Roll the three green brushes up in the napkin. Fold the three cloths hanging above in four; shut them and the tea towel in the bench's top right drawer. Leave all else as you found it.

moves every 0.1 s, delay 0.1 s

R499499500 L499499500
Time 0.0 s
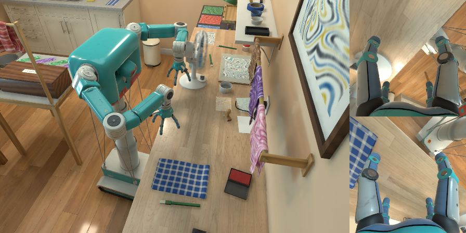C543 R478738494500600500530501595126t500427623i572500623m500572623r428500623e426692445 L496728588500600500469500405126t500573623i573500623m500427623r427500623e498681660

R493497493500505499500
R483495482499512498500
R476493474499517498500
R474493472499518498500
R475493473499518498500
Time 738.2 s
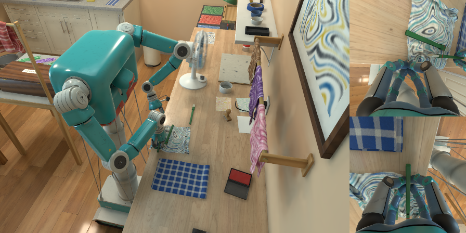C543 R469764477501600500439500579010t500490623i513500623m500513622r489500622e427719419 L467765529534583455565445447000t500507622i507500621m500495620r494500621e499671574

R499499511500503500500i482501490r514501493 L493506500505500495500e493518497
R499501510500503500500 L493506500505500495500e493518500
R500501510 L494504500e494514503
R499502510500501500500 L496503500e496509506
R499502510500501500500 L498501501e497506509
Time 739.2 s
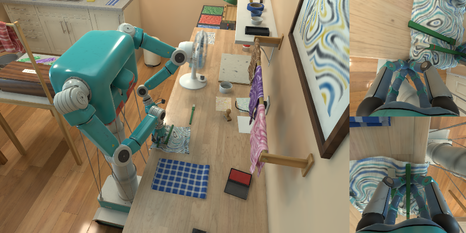C543 R468767488500600500444500583010t500490623i513500623m500513623r489500623e428720429 L463769529540582460559443443000t500507622i507500621m500495620r494500621e495683578

Ri482501490r514501492
hold
Ri482501490r514501493
Ri482501490r514501493
R500500501i482501490r514501493 L499499501
R500501501i482501489r514501492 Le498503507
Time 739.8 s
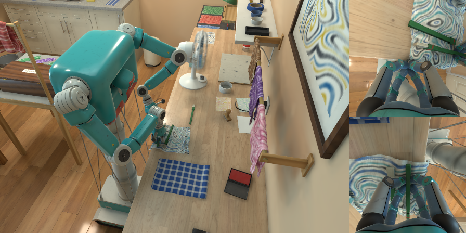C543 R468767488500600500444500583010t500490623i513500623m500513623r489500623e428720429 L463769530540582460559443443000t500507622i507500621m500495620r494500621e494683578

R500502502i482501490r514501492 L499499502e497504512
R500503502i482501490r514501492 L499499503e497504512
R500503502i482501489m500486493r514501492 L499500503e497504511
R500503502i482501489r513502492 L500500502e497504511
R500502501t500506497i490501496m500493497r507501497 L500499502t500493496i490500494m500508495r509500495e497503509
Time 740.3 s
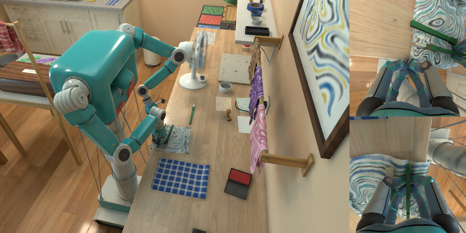C543 R469769489500600500444500583010t500490623i513500623m500513623r489500623e428720430 L463769531540582460559443443000t500507622i507500621m500495620r494500621e493685583

Rt500500501i500500501m500499500r500500501 Lt500501498i500500498m500499499r499500498
Rt500499500i501500500m500501500r499500500 Lt500511501i511500501m500488502r488500502
Rt500498499i502500499m500503499r498500499 Lt500514501i514500502m500484503r485500503
Rt500497499i503500499m500503499r497500499 L499499500t500513502i513500503
Rt500494499i505500499m500506499r494500499 Lt500506501i508500502
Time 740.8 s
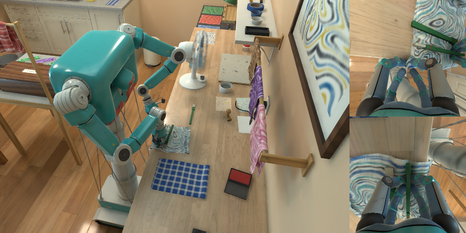C543 R469770489500600500444500583016t500487623i516500623m500516623r487500623e428720430 L463769531540582460559443443022t500519623i517500622m500483622r483500622e493685586

Rt500493500i506500500m500506500r493500500 Li503500500
Rt500496500i503500500m500503500r496500500 Li501500500
Ri500500501m500500501 Lt500499500r499500500
Ri499500500
hold
Rm500499500
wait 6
R500496501 L498498502t500502500i502500500m500498500r498500500
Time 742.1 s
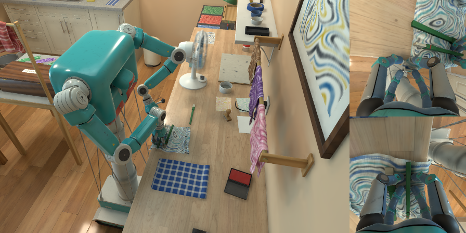C543 R469770489500600500444500583026t500480623i519500623m500520623r481500623e428720430 L463769531540582460559443443030t500521623i522500623m500478623r478500623e493685586

R500492500 L497497505e497502509
R499488500 L496497508e495504515
R499487500 L495497510e494504517
R498487500500500499500t500497500i503500500m500503500r496500500 L495496509e494503516
R497488498500500497500 L495496509e494503515
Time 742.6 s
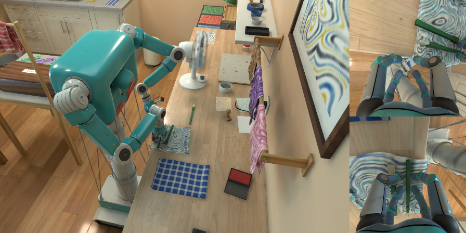C543 R469765489500600500444500583026t500480623i519500623m500520623r481500623e429720430 L462769535540582460559443443033t500523623i524500623m500476623r477500623e491687591

R495489496499500496500i503500500 L498493508503501501500e498497514
R495489495499500495500 L502486508507503504500e506484508
R495489496499500495500 L505481506510504507500e514472499
R495489495499500496500 L505479505511504508500
R496491496499500497500 L503484505509503506500
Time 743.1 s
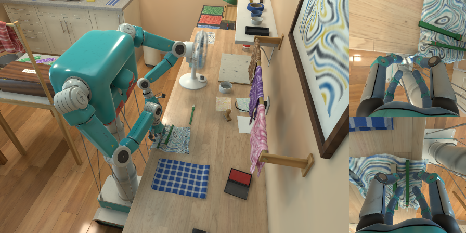C543 R467760487508600499445506583032t500477623i523500623m500523623r477500623e427720427 L462763539533589468560454435034t500523623i524500623m500476623r477500623e493681596

L501491503
L500497501
hold
hold
R500498500
hold
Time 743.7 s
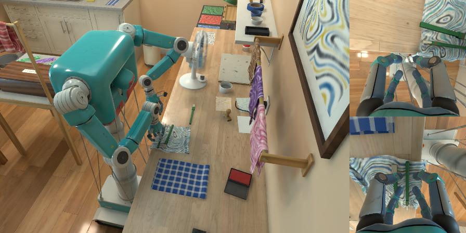C543 R466758486510599498445507583032t500477623i523500623m500523623r477500623e427720426 L463760540529592473560460431034t500523623i524500623m500476623r477500623e496674594

hold
R493498494499500495500t500495500i504500500m500505500r496500500 L513496504504502503500
R487497488498500491500t500493500i507500500m500507500r494500500 L527492508507503506500
R483496485498500489500i506500500 L533490510508503508500
R484496485498500489500 L532491510508503508500e507455501
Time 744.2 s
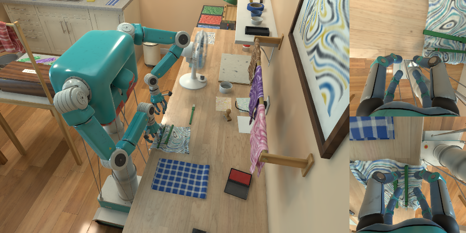C543 R463757483519598496445513583041t500472623i527500623m500527623r473500623e424721422 L470758542523595478560468427034t500523623i524500623m500476623r477500623e498665594

R484497487498501489500 L533491511508504507500e503462504
R484498488498501490500t500496500i504500500m500504500r495500500 L532492510508504507500t500499500i499500500m500501500r501500500e500472505
R485500489498500491500t500494500i507500500m500506500r493500500 L531495509506503506500e499480508
R486501491498500492500m500506500 L531497509504502505500e497488509
R487503493498500493500t500497500 L532500510504502504500e498492507
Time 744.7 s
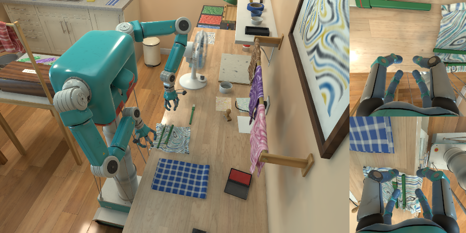C543 R455757476537593493450526582053t500466623i533500623m500533623r467500623e416721413 L487755548510599490558486420032t500523623i523500623m500477623r477500623e500647596

R487505493498500493500 L531501511504502504500e498497505
R488505493499500493500 L531501510504502503500e498501506
R487505494499500493500 L531502509504502503500e500500500
R488504494498500493500 L530502509504502504500e502498494
R489504495498500494500 L528504508504502504500t500499500i499500500m500501500r501500500
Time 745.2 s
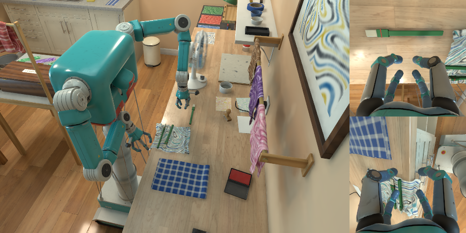C543 R449760472548587490453535581058t500465623i536500623m500536623r464500623e410721408 L504757553503600497556496417032t500522623i523500623m500477623r477500623e499645599

R491504496499500495500 L525505506
R492504497499500496500 L522508505
R494503497499500496500 L519509504
R496502498500500497500 L516509503
R498501499500500498500 L510505501
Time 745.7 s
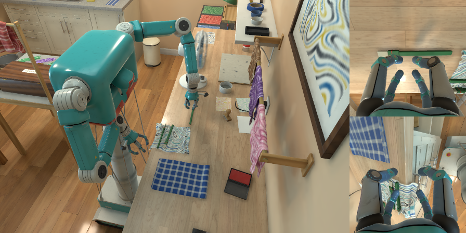C543 R445762470556582489457540581058t500464623i536500623m500536623r464500623e405721406 L517761556500600500555500417030t500522623i522500623m500478623r478500623e500648596

hold
hold
hold
L500505501500499500500
L500512501
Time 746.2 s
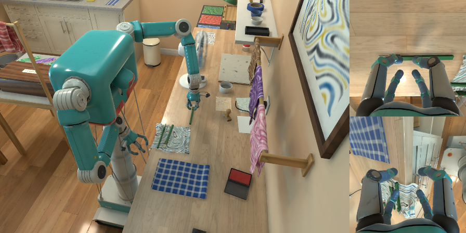C543 R445762470556582489457541581058t500464623i536500623m500536623r464500623e405721405 L519762556500600500555500417030t500522623i522500623m500478623r478500623e500650596

L499515500500499500500
L499514500i499500500m500501500
L499512500500499500500
L500509500
L499505500
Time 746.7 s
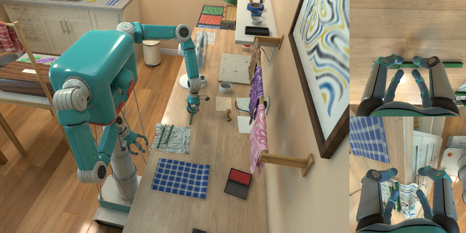C543 R445762470556582489457541581058t500464623i536500623m500536623r464500623e405721405 L519770556500600500557500418029t500522623i521500623m500479623r478500623e500656594

hold
hold
Lt500494500i495500500m500504500r505500500
hold
Lt500494500i495500500m500505500r505500500
Lt500494500i495500500m500505500r505500500
